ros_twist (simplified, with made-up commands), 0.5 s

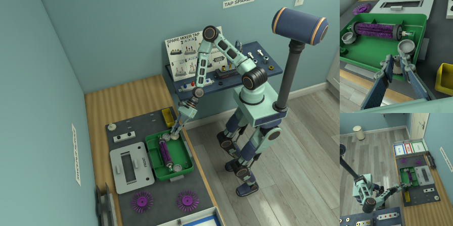R 520 -16 74, 71 41 -58, 50 -86 0, 17. Base. Camera 726 1076 1490, -11 -66 -74, -95 28 -10

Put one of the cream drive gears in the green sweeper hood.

twist: {linear: {x: 0.001, y: 0.000, z: 0.000}, angular: {x: 0.01, y: 0.01, z: 0.00}}
gripper: {position: 0.032}
cmd_vel: {linear: {x: 0.000, y: 0.000}, angular: {z: 0.000}}
